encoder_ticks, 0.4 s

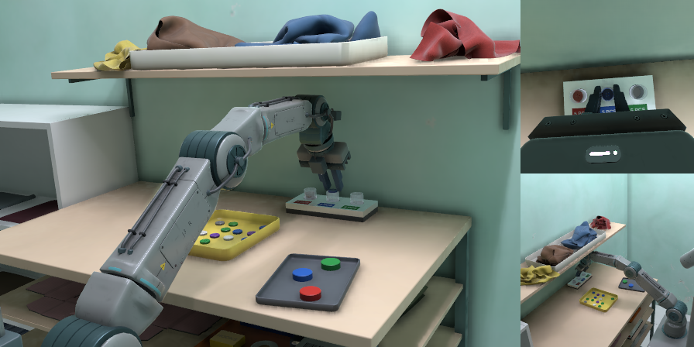R joints 1 50 -1 42 1 59 -1, 834 -20 65, 49 0 -87, -1 -100 0, 22. Torso joints 281. Base. Camera -459 -610 451, 83 51 -24, 51 -86 -6
2065,2613,2042,2522,2063,2722,2033,22,281,0,0,2048

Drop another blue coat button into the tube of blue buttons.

2065,2613,2042,2522,2063,2722,2033,28,281,0,0,2048
